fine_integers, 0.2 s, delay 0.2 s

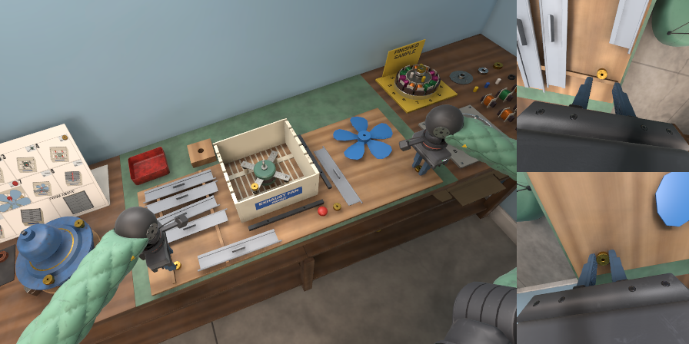R 353 -649 28, 0 0 -100, 87 -49 0, 23. L 738 59 82, 0 0 -100, -87 49 0, 37. Base. Camera 289 65 879, 45 -38 -81, -75 -65 -11
35320,-64912,2844,27094,15866,29,2272,73812,5926,8221,15929,-27076,85,3692,0,0,0

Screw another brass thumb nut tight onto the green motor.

35807,-64600,5073,26861,16286,32,1409,73842,5907,8250,15913,-27087,87,3692,4,1,-6
